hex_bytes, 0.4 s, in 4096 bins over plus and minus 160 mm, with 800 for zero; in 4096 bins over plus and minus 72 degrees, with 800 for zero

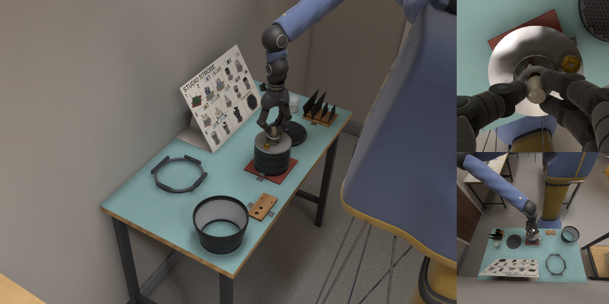R 167 1121 1455, 0 100 0, 86 0 51, 12, tips 0 -17 177, 15 17 178, -15 18 178. Base. Camera 2070, 0 65 76, 100 0 0

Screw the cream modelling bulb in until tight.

8238107FF8017F7C90FFF800800800800800800800800800800800800
